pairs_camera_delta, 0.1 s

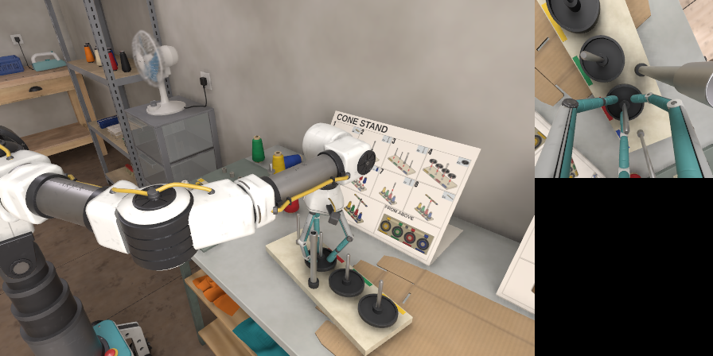R 130 187 822, 4 87 49, -91 -17 37, 28, tips 0 -20 198, 19 11 199, -17 10 199. Base. Camera 630, -6 -86 -50

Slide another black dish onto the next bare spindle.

position x=+0 y=+1 z=+0 rotation rx=+0.0 ry=+0.0 rz=+0.1 grip=+18 thumb thumb_x=+0 thumb_y=-11 thumb_z=+1 index index_x=+6 index_y=+4 index_z=+1 middle middle_x=-9 middle_y=+5 middle_z=+1 | base forward=+0 left=+0 turn_left=+0.0
